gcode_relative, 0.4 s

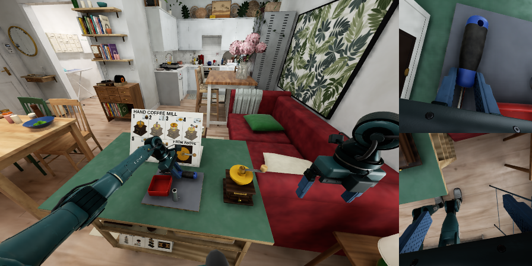R 368 -309 1076, 0 0 -100, 0 -100 0, 110. L 563 159 874, -2 -50 -87, -100 5 -1, 27. Base. Head 6 33. Camera 118 9 1417, 84 9 -54, 10 -99 0

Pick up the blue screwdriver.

T2 G91 G1 X-0.6 Y-0.7 Z13.9 A0.0 B0.0 C0.0 S0.0
